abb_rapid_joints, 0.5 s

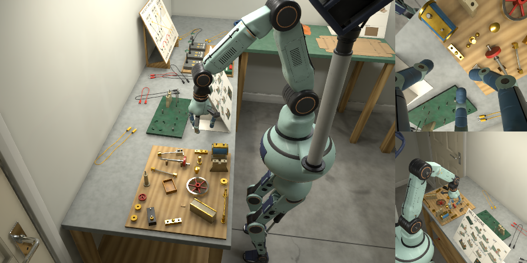R joints -14 13 120 -2 42 -8, 393 96 1029, 1 0 -100, 92 39 1, 52, tips 0 -56 146, 20 11 146, -20 11 147. Torso joints 314. Base. Camera 298 1094 1853, 8 -76 -65, -99 -12 3
MoveAbsJ [-13.9,12.8,119.6,-1.9,42.4,-7.7], vmax, fine, tool0;
g_MoveTo 51.6;
Set_thumb [0.0,-55.7,146.2];
Set_index [20.1,11.1,146.5];
Set_middle [-19.6,11.5,146.9];
Set_torso [313.7];
Set_base [0.0,0.0,0.0];

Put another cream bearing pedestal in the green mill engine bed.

MoveAbsJ [-28.0,14.0,130.0,-4.3,31.4,21.8], vmax, fine, tool0;
g_MoveTo 51.7;
Set_thumb [0.0,-55.5,146.7];
Set_index [20.2,11.1,146.4];
Set_middle [-19.6,11.3,146.4];
Set_base [-0.1,0.1,0.0];
